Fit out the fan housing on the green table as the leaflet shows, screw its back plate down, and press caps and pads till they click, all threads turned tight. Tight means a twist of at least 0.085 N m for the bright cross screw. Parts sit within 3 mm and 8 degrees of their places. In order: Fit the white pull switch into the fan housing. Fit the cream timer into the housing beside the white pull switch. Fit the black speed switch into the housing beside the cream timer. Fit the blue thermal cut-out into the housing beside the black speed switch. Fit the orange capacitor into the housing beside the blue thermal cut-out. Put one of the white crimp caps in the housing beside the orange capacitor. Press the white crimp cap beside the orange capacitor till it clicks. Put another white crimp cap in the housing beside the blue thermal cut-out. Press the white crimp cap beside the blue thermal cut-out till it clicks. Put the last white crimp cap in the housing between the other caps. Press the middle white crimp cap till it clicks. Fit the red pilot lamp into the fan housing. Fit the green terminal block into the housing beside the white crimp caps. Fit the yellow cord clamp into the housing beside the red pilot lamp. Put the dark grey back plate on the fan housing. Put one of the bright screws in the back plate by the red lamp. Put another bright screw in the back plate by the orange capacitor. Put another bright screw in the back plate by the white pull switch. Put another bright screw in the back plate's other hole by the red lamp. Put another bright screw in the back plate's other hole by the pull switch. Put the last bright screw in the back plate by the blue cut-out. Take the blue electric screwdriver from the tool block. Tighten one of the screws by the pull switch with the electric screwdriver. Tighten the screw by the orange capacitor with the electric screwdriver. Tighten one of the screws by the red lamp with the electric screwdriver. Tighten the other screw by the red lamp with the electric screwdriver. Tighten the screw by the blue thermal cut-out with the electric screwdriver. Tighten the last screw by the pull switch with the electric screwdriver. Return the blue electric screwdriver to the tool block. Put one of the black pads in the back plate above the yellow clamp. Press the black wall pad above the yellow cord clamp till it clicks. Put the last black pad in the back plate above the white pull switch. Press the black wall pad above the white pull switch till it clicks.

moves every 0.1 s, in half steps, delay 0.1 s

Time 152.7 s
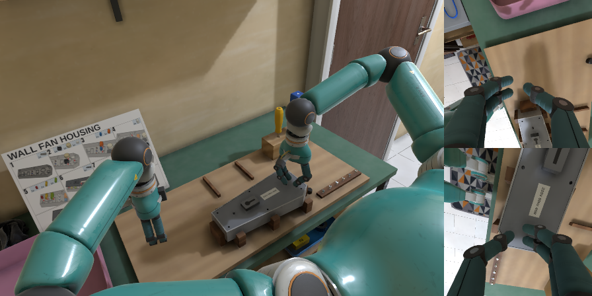C537 R543650405498600502422497562011t500486645i512515646m488514646e607579435 L450639354500600500474500597016t500517646i512484647m488485646e442583280

R592516533500474500500m500501501
R592520534500474500500e612518491
R584524532500476500500t500497501i500501501e603516483
R567528525500480500500t500499501
R539540515498488499500
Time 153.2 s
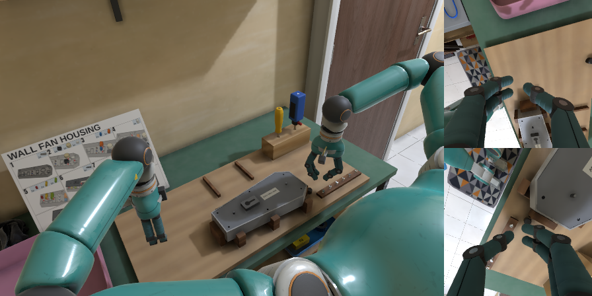C537 R567656413497600502409496542012t500485645i512514646m488514647e637584434 L450639354500600500474500597016t500517646i512484647m488485646e442583280

R511548504
R500546500
R498538499
R500522500
hold
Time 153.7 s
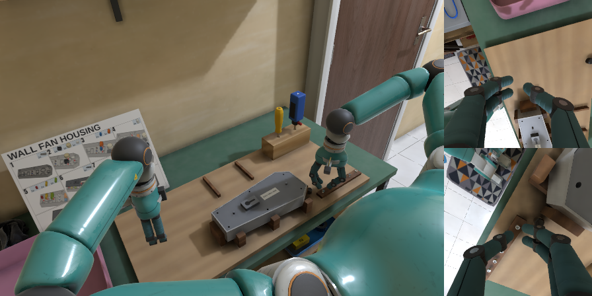C537 R570667414497600501408497539013t500484646i512514647m488514647e641590434 L450639354500600500474500597016t500517646i512484647m488485646e442583280

hold
R500500500
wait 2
R500508500502498501500
R500516500
R500518500
R498516499
